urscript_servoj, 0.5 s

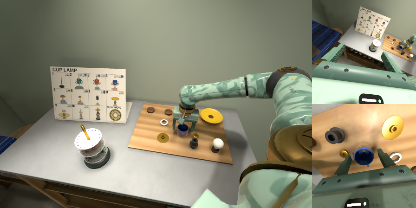R joints 78 76 -98 100 101 -76 99, 404 -446 55, 0 0 -100, 77 64 0, 78. L joints 20 80 33 139 -104 85 -5, 385 278 469, 70 -48 -53, -56 -83 1, 110. Torso joints 331. Base. Head -39 40. Camera 135 -54 597, 59 -48 -64, -63 -78 0
servoj([1.3572, 1.3283, -1.7124, 1.7538, 1.7638, -1.3271, 1.7241]) # right
rq_move(75) # right
servoj([0.3427, 1.3950, 0.5728, 2.4238, -1.8173, 1.4829, -0.0822]) # left
rq_move(0) # left
set_torso([0.331])
set_base([0.000, 0.000, 0.0000])
set_head([-0.6815, 0.6987])

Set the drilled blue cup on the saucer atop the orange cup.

servoj([1.3540, 1.3258, -1.7114, 1.7514, 1.7614, -1.3242, 1.7236]) # right
rq_move(165) # right
set_base([0.000, 0.000, 0.0003])
